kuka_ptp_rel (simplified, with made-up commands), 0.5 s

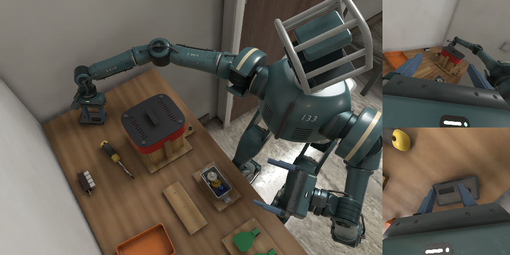R joints 102 70 -115 40 -63 78 -67, 464 -654 25, 21 14 -97, 56 -83 0, 56. L joints 40 22 -2 130 -89 75 1, 384 68 293, 25 -97 -7, -95 -26 17, 110. Torso joints 262. Base. Camera 729 133 1090, -38 -35 -85, -63 77 -4

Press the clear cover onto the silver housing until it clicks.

R: PTP_REL {A1 -0.15, A2 -0.04, A3 -0.01, A4 0.04, A5 -0.07, A6 -0.25, A7 0.00}
R: GRIP(17.2)
